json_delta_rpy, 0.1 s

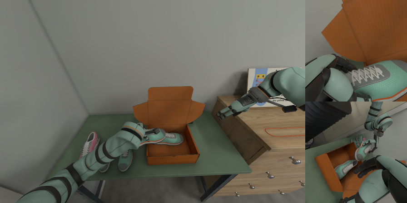R 513 -274 1082, 30 5 -95, -32 95 -5, 58, tips 13 4 105, 18 75 106, 3 75 105. L 457 94 965, 19 -31 -93, -87 -49 -1, 45, tips 12 -10 105, 17 -69 105, 3 -68 106. Base. Camera 141 11 1403, 81 12 -58, 13 -99 -2

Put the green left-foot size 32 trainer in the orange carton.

{"left": {"position": {"x": 0.7, "y": -24.3, "z": -0.3}, "rotation": {"roll": 0.0, "pitch": 0.3, "yaw": -3.9}, "grip": 0.38}}
